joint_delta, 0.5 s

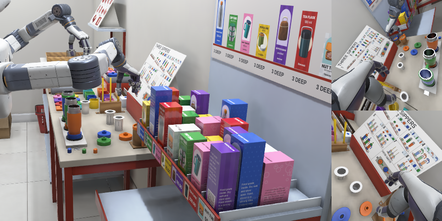R joints 98 27 -88 95 72 -68 46, 600 -12 1055, 0 0 -100, 89 45 0, 67, tips 15 6 124, 24 88 125, 6 88 126, -10 40 66, -21 39 60. L joints 102 80 -67 116 108 -83 1, 434 309 1163, 0 0 -100, -76 65 0, 58, tips 15 -10 125, 24 -83 125, 6 -83 126, -10 -40 66, -21 -39 60. Torso joints 669. Base. Camera 228 -1577 1471, 32 90 -29, 95 -32 5

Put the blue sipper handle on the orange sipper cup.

R468534515318580562247499t500500500i500501500m500501500r500500500l501500500 L500499500499500500500499t500500500i500500500m500500500r500500500l501500500
